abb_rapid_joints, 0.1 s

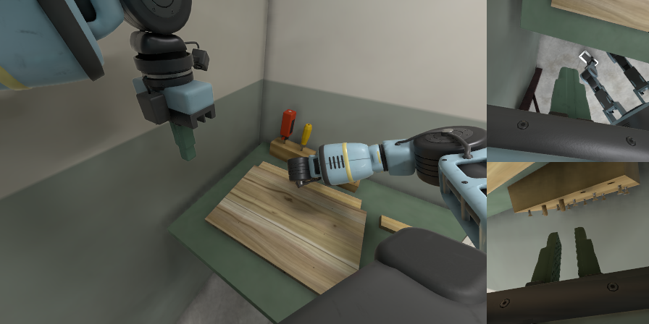R joints 112 56 -117 95 -145 110 136, 487 -560 84, 0 -94 -35, 100 0 -1, 18. L joints 143 2 -90 76 116 -97 17, 463 -53 340, -1 0 -100, -85 -53 0, 0. Torso joints 407. Base. Head -25 40. Camera 190 -36 532, 69 -32 -64, -42 -91 0
T_ROB_R: MoveAbsJ [111.6,56.1,-117.0,94.6,-145.1,110.4,135.7], vmax, fine, tool0;
T_ROB_R: g_MoveTo 17.8;
T_ROB_L: MoveAbsJ [143.4,2.0,-90.5,75.8,116.3,-97.0,17.4], vmax, fine, tool0;
T_ROB_L: g_MoveTo 0.0;
Set_torso [406.8];
Set_base [0.0,0.0,0.0];
Set_head [-24.9,40.1];

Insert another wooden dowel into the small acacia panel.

T_ROB_R: MoveAbsJ [111.2,56.3,-117.1,94.6,-145.8,110.5,136.9], vmax, fine, tool0;
Set_base [-0.1,0.0,0.0];
